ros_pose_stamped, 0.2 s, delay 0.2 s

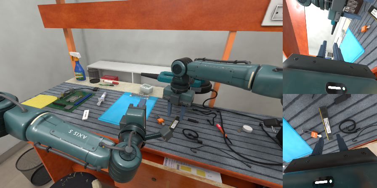R 571 -144 1015, 0 0 -100, -55 -84 0, 42. L 498 -4 1108, 98 -19 1, 1 0 -100, 22. Base. Head 0 29. Camera 120 0 1361, 88 0 -48, 0 -100 0
right_pose: {position: {x: 0.5707, y: -0.1437, z: 1.0145}, orientation: {x: 0.958, y: -0.286, z: -0.001, w: 0.002}}
right_gripper: {position: 0.0419}
left_pose: {position: {x: 0.4979, y: -0.0044, z: 1.1082}, orientation: {x: -0.448, y: 0.542, z: -0.549, w: 0.452}}
left_gripper: {position: 0.0220}
base: {forward: 0.0000, left: 0.0000, turn_left: 0.000}
head: {pan: 0.001, tilt: 0.498}

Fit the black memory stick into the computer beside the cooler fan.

right_pose: {position: {x: 0.5935, y: -0.1528, z: 0.9669}, orientation: {x: 0.958, y: -0.286, z: -0.001, w: 0.001}}
left_pose: {position: {x: 0.4984, y: -0.0044, z: 1.1079}, orientation: {x: -0.448, y: 0.542, z: -0.549, w: 0.452}}
